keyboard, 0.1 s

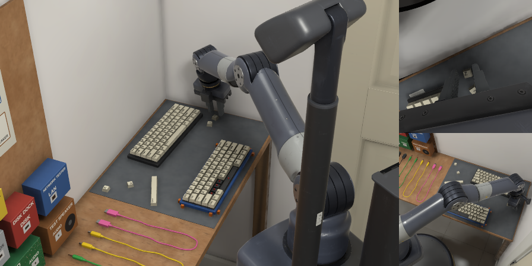R 35 1222 1777, 13 97 20, 84 0 -54, 28. Base. Camera 1252, -1 59 80, 100 2 0

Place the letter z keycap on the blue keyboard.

> f4 x16
